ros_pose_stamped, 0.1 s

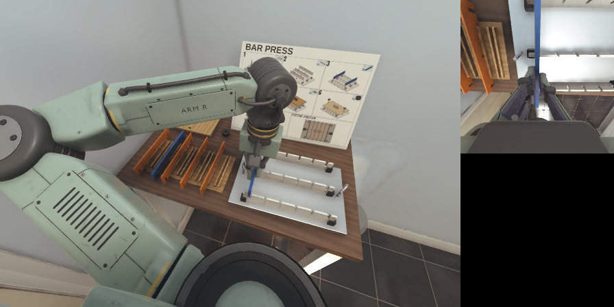R 530 23 931, 0 0 -100, -5 -100 0, 6. Base. Head 14 50. Camera 231 18 1344, 63 15 -76, 24 -97 0
pose: {position: {x: 0.5301, y: 0.0234, z: 0.9313}, orientation: {x: -1.000, y: 0.026, z: 0.000, w: 0.001}}
gripper: {position: 0.0064}
base: {forward: 0.0000, left: 0.0000, turn_left: 0.000}
head: {pan: 0.239, tilt: 0.865}

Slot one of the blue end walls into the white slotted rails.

pose: {position: {x: 0.5301, y: 0.0235, z: 0.9229}, orientation: {x: -1.000, y: 0.026, z: 0.000, w: 0.000}}
gripper: {position: 0.0000}
base: {forward: -0.0001, left: -0.0002, turn_left: 0.000}
